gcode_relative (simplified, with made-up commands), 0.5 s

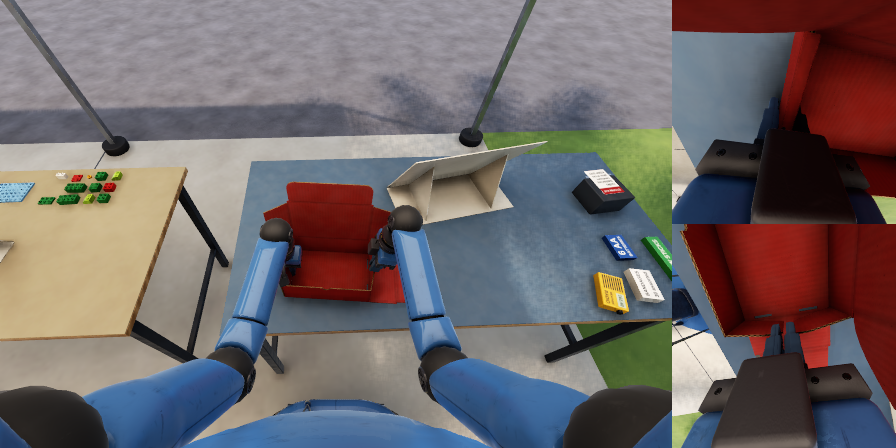R 517 -113 859, 1 21 -98, 100 -5 0, 8. L 531 143 805, 7 0 -100, -5 -100 0, 18. Base. Head 0 54. Camera 103 0 1634, 59 0 -81, 0 -100 0

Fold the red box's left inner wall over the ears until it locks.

T1 G91 G1 X0.0 Y0.0 Z0.0 A0.0 B0.0 C0.0 S9.1
T2 G91 G1 X0.6 Y1.7 Z-11.8 A-0.1 B0.0 C-1.2 S0.5
